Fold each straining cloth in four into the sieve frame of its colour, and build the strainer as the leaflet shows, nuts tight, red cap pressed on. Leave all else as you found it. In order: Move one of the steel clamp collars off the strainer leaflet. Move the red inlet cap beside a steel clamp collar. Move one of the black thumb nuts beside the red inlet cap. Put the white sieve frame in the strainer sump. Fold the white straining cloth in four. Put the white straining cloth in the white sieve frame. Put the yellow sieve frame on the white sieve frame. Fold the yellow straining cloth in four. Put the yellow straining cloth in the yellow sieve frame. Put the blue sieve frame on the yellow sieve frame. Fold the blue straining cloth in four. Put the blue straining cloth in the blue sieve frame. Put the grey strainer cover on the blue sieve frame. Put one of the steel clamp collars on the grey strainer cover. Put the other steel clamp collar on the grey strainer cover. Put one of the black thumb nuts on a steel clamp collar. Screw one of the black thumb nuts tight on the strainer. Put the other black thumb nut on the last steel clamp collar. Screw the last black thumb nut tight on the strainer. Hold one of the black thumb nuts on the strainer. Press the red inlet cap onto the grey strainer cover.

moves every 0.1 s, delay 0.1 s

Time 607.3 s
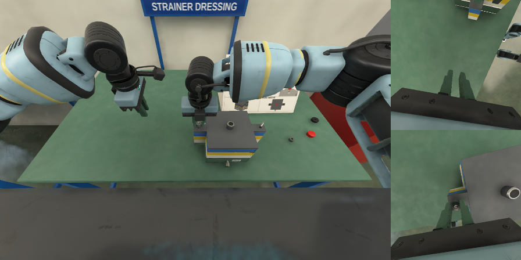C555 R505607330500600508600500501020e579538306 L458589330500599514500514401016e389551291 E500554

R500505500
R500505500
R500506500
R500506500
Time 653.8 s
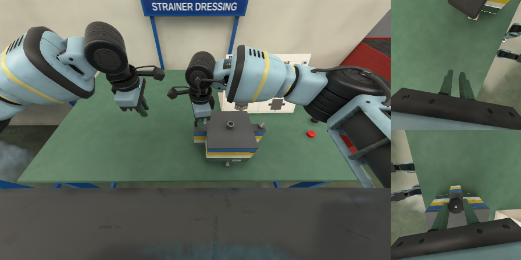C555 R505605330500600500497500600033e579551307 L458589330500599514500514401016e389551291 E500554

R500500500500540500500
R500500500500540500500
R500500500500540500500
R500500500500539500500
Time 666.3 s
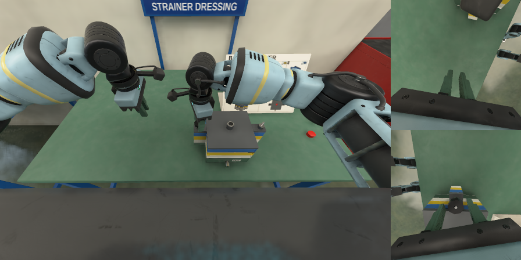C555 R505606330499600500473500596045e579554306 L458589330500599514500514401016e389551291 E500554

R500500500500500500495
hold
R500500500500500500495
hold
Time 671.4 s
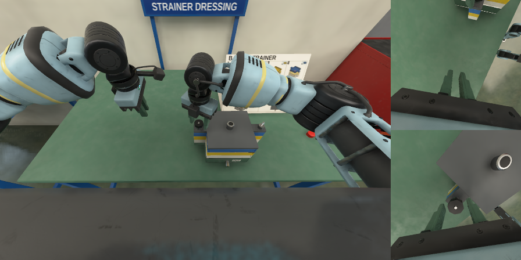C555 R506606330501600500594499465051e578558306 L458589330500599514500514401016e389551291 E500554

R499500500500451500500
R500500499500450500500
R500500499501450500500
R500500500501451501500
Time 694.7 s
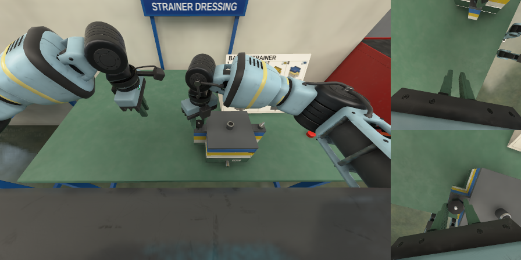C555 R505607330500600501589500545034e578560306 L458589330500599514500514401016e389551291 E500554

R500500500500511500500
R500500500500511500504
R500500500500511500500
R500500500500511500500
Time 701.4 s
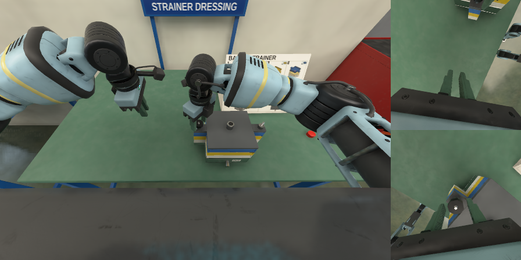C555 R505607330499600501566500575050e579559306 L458589330500599514500514401016e389551291 E500554

hold
R500500500500489500500
R500500500500468500500
R500500500500454500500
R500500500500450500500
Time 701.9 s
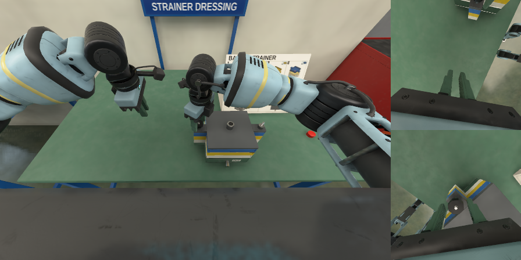C555 R505607330499600500540500592050e579558306 L458589330500599514500514401016e389551291 E500554

R500500500500450500500
R500500500500453500500
R500500500500471500500
R500500501500490500500
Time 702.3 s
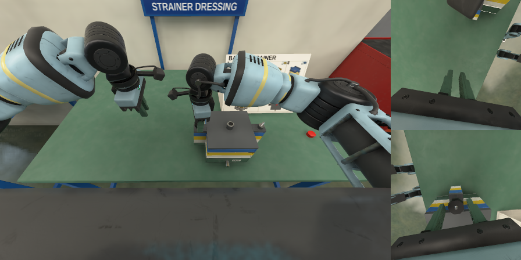C555 R505607330499600499472500596050e579557306 L458589330500599514500514401016e389551291 E500554

hold
R499500500
hold
hold
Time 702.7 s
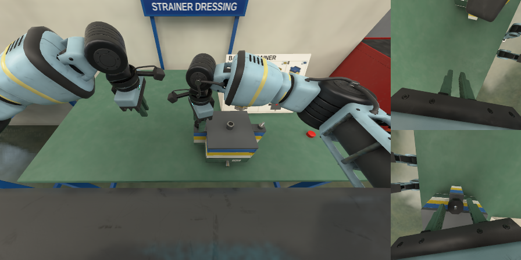C555 R505607330499600499468500595050e579557306 L458589330500599514500514401016e389551291 E500554

hold
R500500500500500500460
R500500500500500500460
R500500500500500500460
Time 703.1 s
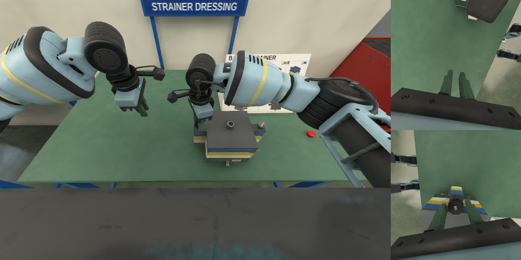C555 R505607330499600499468500595036e579557306 L458589330500599514500514401016e389551291 E500554

R500500500500500500490
R500500500500500500490
R500500500500500500490
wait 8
R500500500500502500500
R500500500500507500500
R500500500500510500500
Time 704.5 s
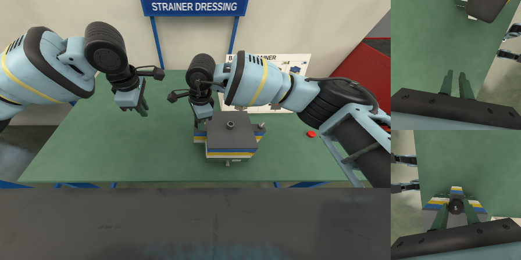C555 R505607330499600499472500596035e579557306 L458589330500599514500514401016e389551291 E500554

R500500500500511500500
R500500500500511500500
R500500500500511500500
R500500500500511500500
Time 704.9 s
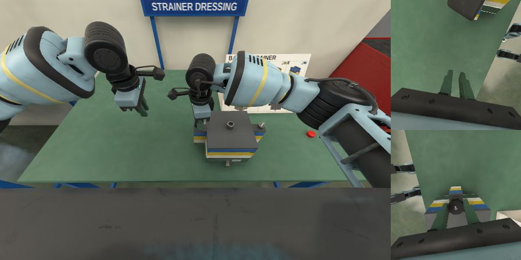C555 R505607330499600500488500599033e579557306 L458589330500599514500514401016e389551291 E500554

R500500500500511500500
R500500500500511500500
R500500500500511500500
R500500500500511500500
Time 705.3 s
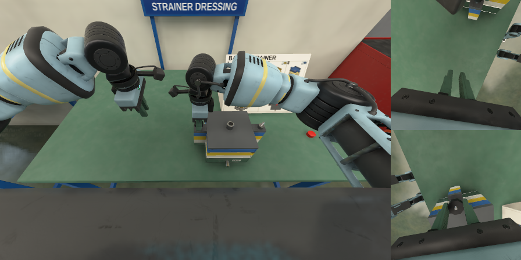C555 R505607330499600500504500600033e579557306 L458589330500599514500514401016e389551291 E500554

R500500500500512500490
R500500500500512500500
R500500500500512500500
R500500500500512500500
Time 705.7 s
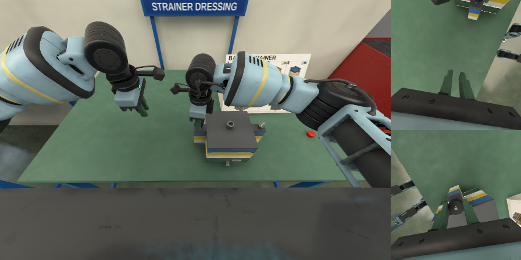C555 R505607330499600500518500598032e579558306 L458589330500599514500514401016e389551291 E500554

R500500500500512500500
R500500500500498500500
hold
hold
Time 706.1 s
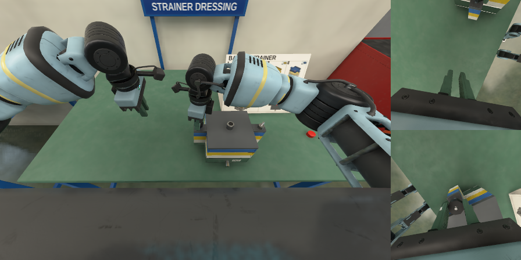C555 R505607330499600500523500597032e579558306 L458589330500599515500515401016e389551291 E500554

hold
hold
R500500500500499500518
hold
hold
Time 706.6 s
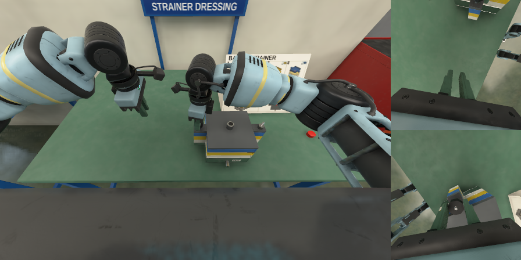C555 R505607330499600500523500597042e579558306 L458589330500599514500514401016e389551291 E500554

hold
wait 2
R500500500500500500460
R500500500500500500460
R500500500500500500460
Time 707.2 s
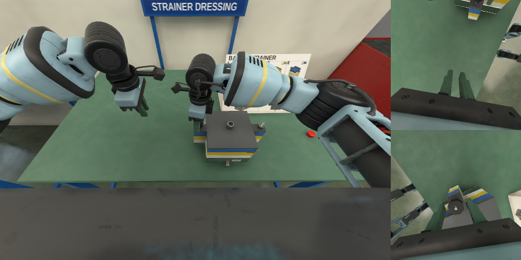C555 R505607330499600500523500597038e579558306 L458589330500599514500514401016e389551291 E500554

R500500500500500500467
hold
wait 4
R500500500500503500500
R500500500500506500500
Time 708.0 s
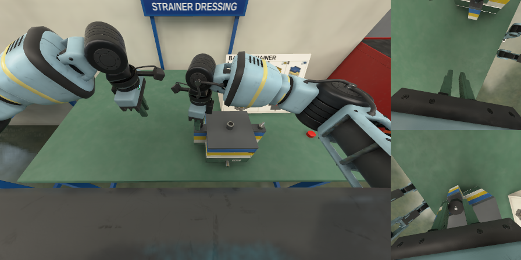C555 R505607330499600500523500597032e579558306 L458589330500599514500514401016e389551291 E500554

R500500500500508500500
R500500500500508500500
R500500500500507500500
R500500500500507500500
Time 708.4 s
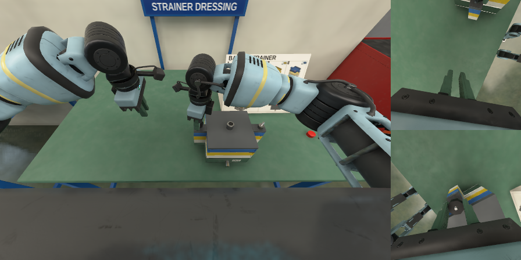C555 R505607330499600500533500594032e579558306 L458589330500599514500514401016e389551291 E500554

R500500500500508500500
R500500500500508500500
R500500500500508500500
R500500500500507500500
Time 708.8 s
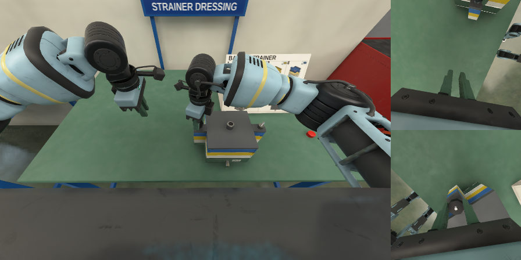C555 R505607330499600500541500591032e579558306 L458589330500599514500514401016e389551291 E500554

R500500500500507500500
R500500500500508500500
R500500500500508500500
R500500500500507500500
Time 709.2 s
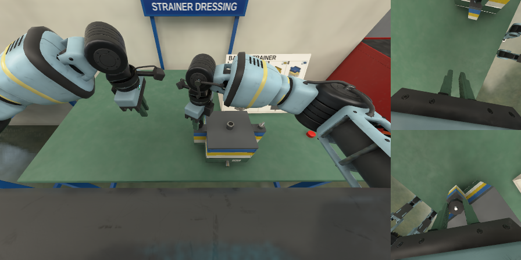C555 R505607330499600500552500586032e579559306 L458589330500599514500514401016e389551291 E500554

hold
hold
hold
hold
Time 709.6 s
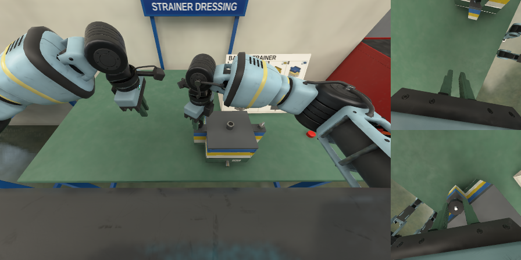C555 R505607330499600500554500584032e579559306 L458589330500599514500514401016e389551291 E500554

hold
hold
hold
hold
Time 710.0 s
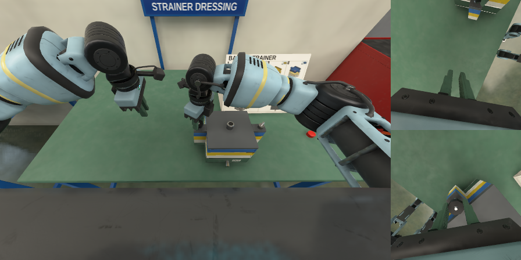C555 R505607330499600500554500584032e579559306 L458589330500599514500514401016e389551291 E500554

hold
hold
hold
hold
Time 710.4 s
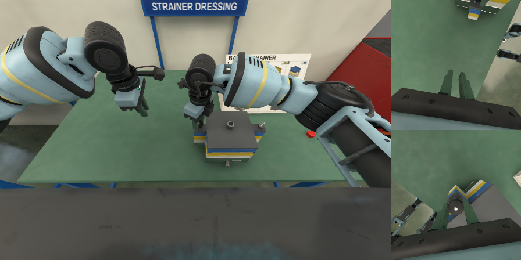C555 R505607330499600500554500584032e579559306 L458589330500599514500514401016e389551291 E500554

hold
hold
hold
hold
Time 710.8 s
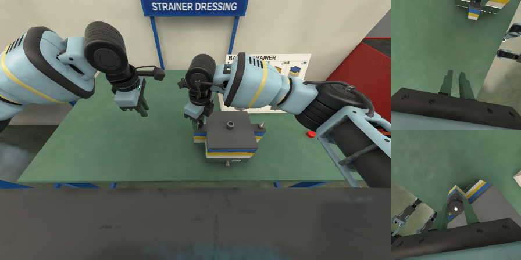C555 R505607330499600500554500584032e579559306 L458589330500599514500514401016e389551291 E500554

hold
hold
hold
hold
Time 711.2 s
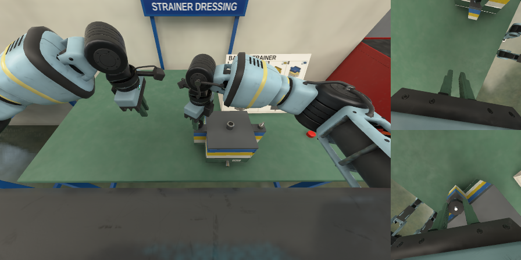C555 R505607330499600500554501584032e579559306 L458589330500599514500514401016e389551291 E500554

hold
hold
hold
hold
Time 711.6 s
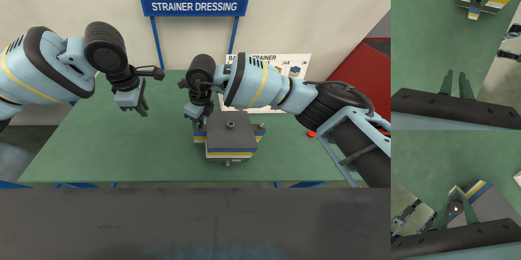C555 R505607330499600500554500584032e579559306 L458589330500599514500514401016e389551291 E500554

hold
hold
hold
R500499499500501500500
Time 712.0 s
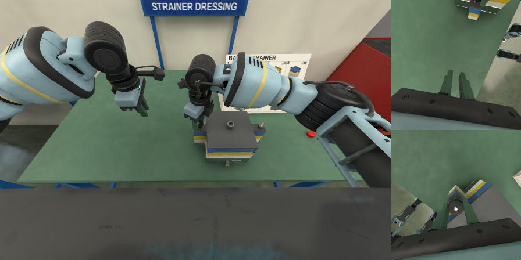C555 R505607330499600500554500584032e579559306 L458589330500599514500514401016e389551291 E500554

hold
hold
hold
hold
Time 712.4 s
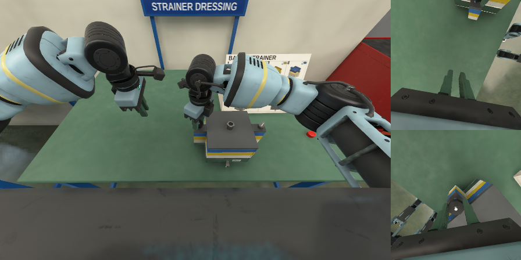C555 R505607330499600501555500584032e579559306 L458589330500599514500514401016e389551291 E500554

hold
hold
hold
hold
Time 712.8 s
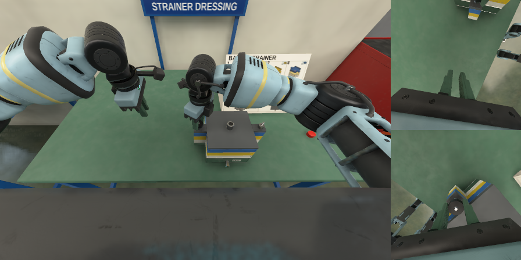C555 R505607330499600501555500584032e579559306 L458589330500599514500514401016e389551291 E500554

hold
hold
hold
hold
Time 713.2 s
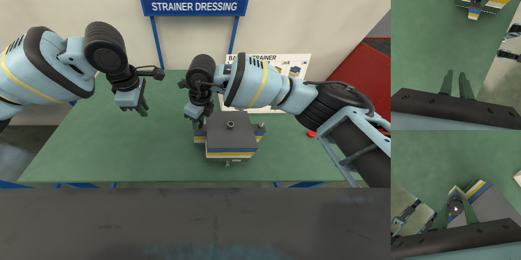C555 R505607330499600501555500584032e579559306 L458589330500599514500514401016e389551291 E500554

hold
hold
hold
hold
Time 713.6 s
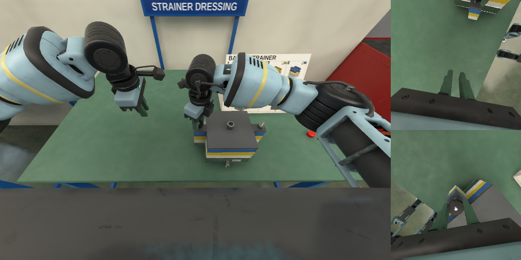C555 R505607330499600501555500584032e579559306 L458589330500599514500514401016e389551291 E500554

hold
hold
hold
hold
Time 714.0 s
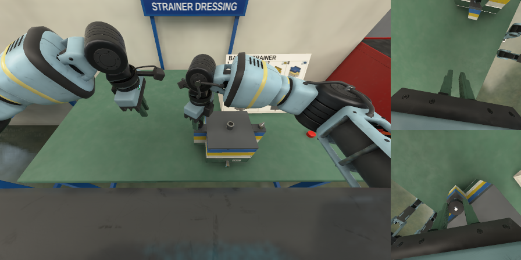C555 R505607330499600501555500584032e579559306 L458589330500599514500514401016e389551291 E500554

hold
hold
R500499500500504500500
R500499500500507500500
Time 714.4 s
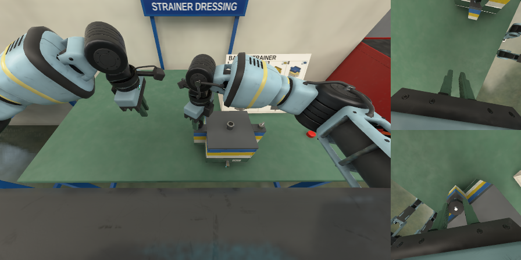C555 R505607330499600500556500583032e579559306 L458589330500599514500514401016e389551291 E500554

R500499500500508500500
R500499499500509500500
R500499499500509500500
R500499499500508500500
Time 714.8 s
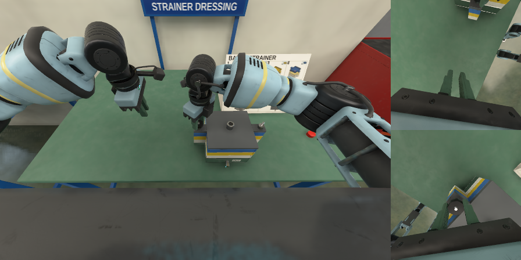C555 R505607330499600501564500576033e579559306 L458589330500599514500514401016e389551291 E500554

R500499499500508499500
R500499499500509499500
R500499499500509500500
R500499499500509500500
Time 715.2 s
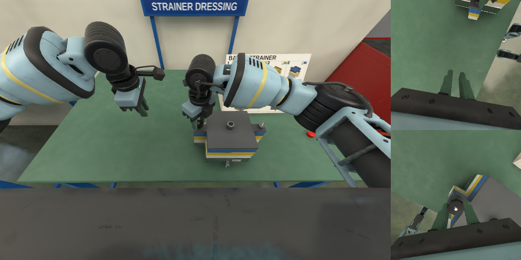C555 R505607330499600501573500568033e579559306 L458589330500599514500514401016e389551291 E500554

R500499499500509500500
R500499499500508500500
R500499499500508500500
R500499499500509500500
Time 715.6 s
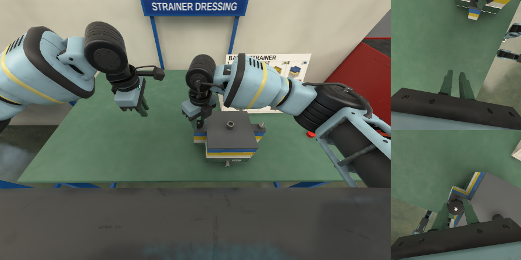C555 R505607330499600501581500558033e579560306 L458589330500599514500514401016e389551291 E500554

R500499499500509500500
R500498499500509500500
R500498499500509499500
R500498499500509499500
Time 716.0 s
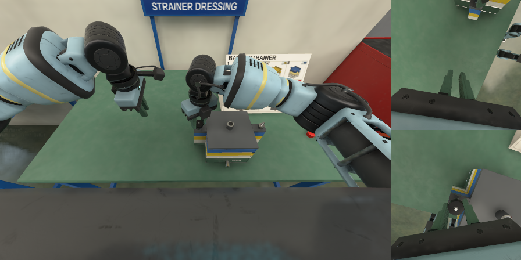C555 R505607330499600501588500548033e579560306 L458589330500599514500514401016e389551291 E500554

R500498499499508500500
R500498499499508500500
R500498499500506500500
hold
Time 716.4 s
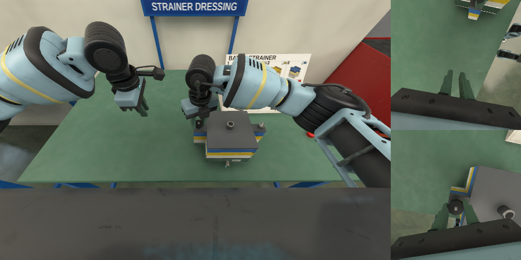C555 R505607330499600501592500539033e578560305 L458589330500599514500514401016e389551291 E500554

hold
hold
hold
hold
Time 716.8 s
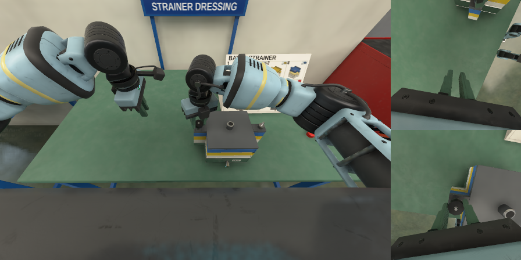C555 R505607330499600501592500538033e579561305 L458589330500599514500514401016e389551291 E500554

hold
hold
hold
hold
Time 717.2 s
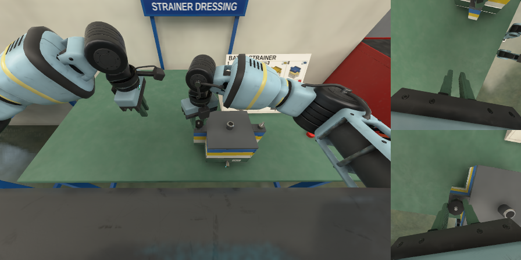C555 R505607330499600501592501538033e579561305 L458589330500599514500514401016e389551291 E500554

hold
hold
hold
hold
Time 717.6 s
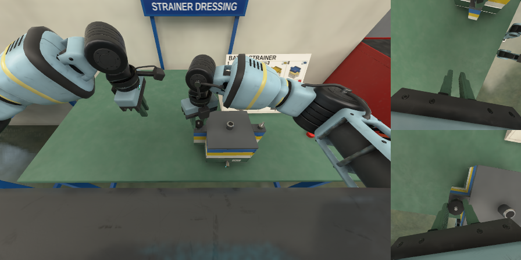C555 R505607330499600501592501538033e579561305 L458589330500599514500514401016e389551291 E500554

hold
hold
hold
hold
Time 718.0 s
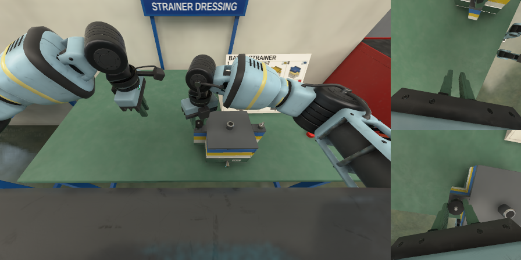C555 R505607330499600501592501538033e579561305 L458589330500599514500514401016e389551291 E500554

hold
hold
hold
hold
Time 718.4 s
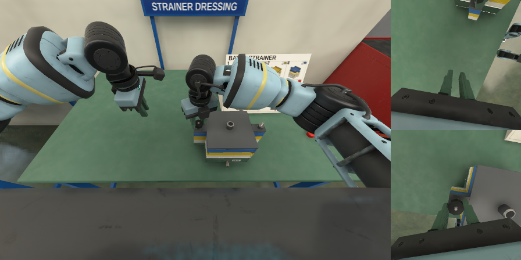C555 R505607330499600501592501538033e579561305 L458589330500599514500514401016e389551291 E500554

hold
hold
hold
hold
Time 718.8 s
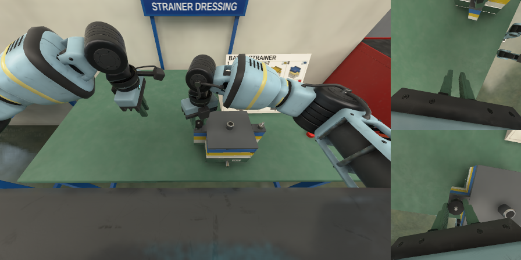C555 R505607330499600501592501538033e579561305 L458589330500599514500514401016e389551291 E500554

hold
hold
hold
hold
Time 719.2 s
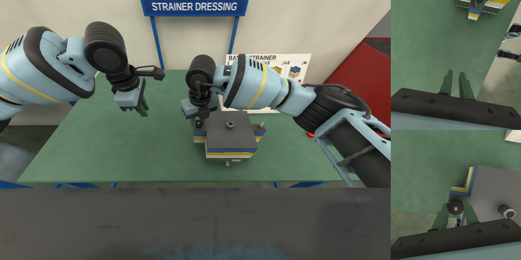C555 R505607330499600501592501538033e579561305 L458589330500599514500514401016e389551291 E500554

hold
hold
hold
hold
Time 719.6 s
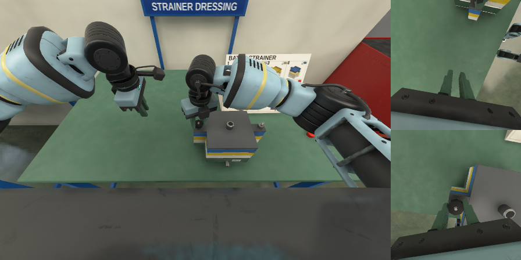C555 R505607330499600501592501538033e579561305 L458589330500599514500514401016e389551291 E500554

hold
hold
hold
hold
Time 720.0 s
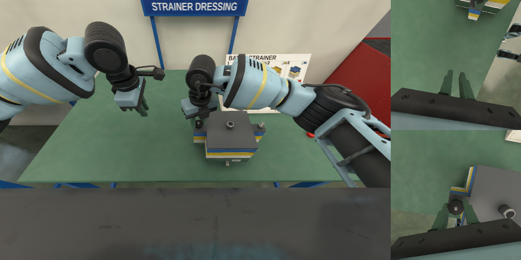C555 R505607330499600501592501538033e579561305 L458589330500599514500514401016e389551291 E500554

hold
hold
hold
hold
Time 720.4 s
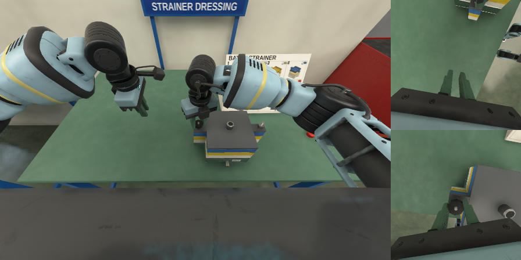C555 R505607330499600501592501538033e579561305 L458589330500599514500514401016e389551291 E500554

hold
hold
hold
hold
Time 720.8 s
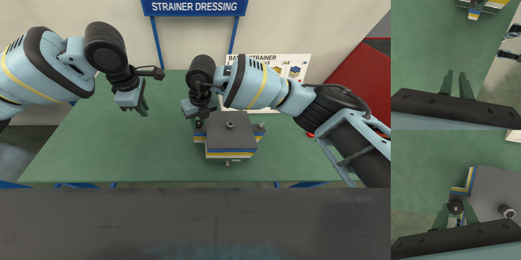C555 R505607330499600501592501538033e579561305 L458589330500599514500514401016e389551291 E500554

hold
hold
hold
hold
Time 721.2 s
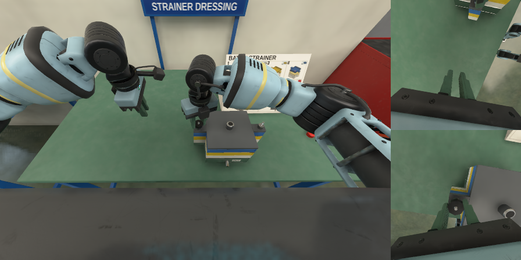C555 R505607330499600501592501538033e579561305 L458589330500599514500514401016e389551291 E500554

R501499500
R501499500500502499500
R501499500500505499500
R501499500500507499500
